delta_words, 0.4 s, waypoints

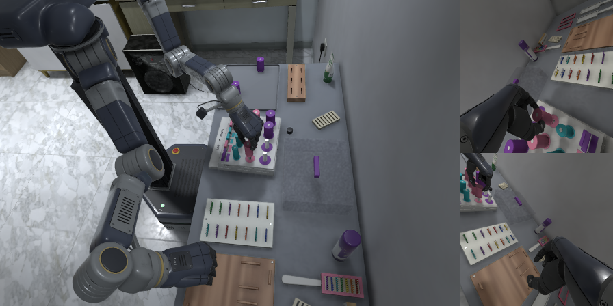R -144 634 139, 0 100 0, 95 0 31, 17, tips 15 24 124, 15 69 126, 6 44 74, -10 40 66, -21 39 60. L -32 750 540, 0 100 0, -70 0 71, 13, tips 15 -27 124, 15 -65 125, 7 -45 63, -10 -42 56, -22 -42 51. Base. Camera 881, -10 82 56, 99 12 0

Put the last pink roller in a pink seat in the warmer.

R right 0 close 1t500500500i500500500m500500499r500500500l500500500 L down 27 tipaway 0 close 13t501484496i503516495m500500500r500500500l501500500 B500500500
